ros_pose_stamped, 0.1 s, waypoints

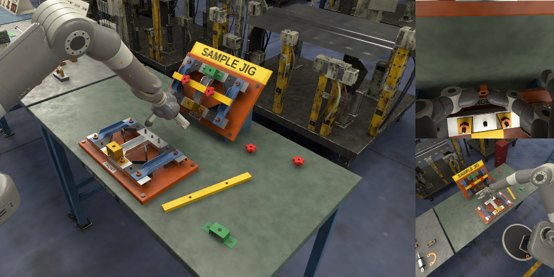R 779 -219 72, 57 -12 -82, 41 90 15, 12, tips 0 -21 158, 30 95 176, 0 14 161, -30 98 175. Base. Camera -210 -727 812, 75 29 -60, 37 -93 1
pose: {position: {x: 0.7794, y: -0.2185, z: 0.0718}, orientation: {x: 0.224, y: 0.926, z: 0.007, w: 0.303}}
gripper: {position: 0.0119}
thumb: {thumb_x: 0.0000, thumb_y: -0.0210, thumb_z: 0.1581}
index: {index_x: 0.0303, index_y: 0.0955, index_z: 0.1759}
middle: {middle_x: 0.0000, middle_y: 0.0142, middle_z: 0.1606}
ring: {ring_x: -0.0303, ring_y: 0.0982, ring_z: 0.1750}
base: {forward: 0.0000, left: 0.0000, turn_left: 0.000}

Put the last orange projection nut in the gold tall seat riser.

pose: {position: {x: 0.7796, y: -0.2153, z: 0.0708}, orientation: {x: 0.230, y: 0.926, z: 0.003, w: 0.301}}
gripper: {position: 0.0000}
thumb: {thumb_x: 0.0000, thumb_y: -0.0145, thumb_z: 0.1546}
index: {index_x: 0.0303, index_y: 0.0945, index_z: 0.1763}
middle: {middle_x: 0.0000, middle_y: 0.0052, middle_z: 0.1556}
ring: {ring_x: -0.0303, ring_y: 0.0949, ring_z: 0.1761}
base: {forward: -0.0001, left: 0.0000, turn_left: 0.000}
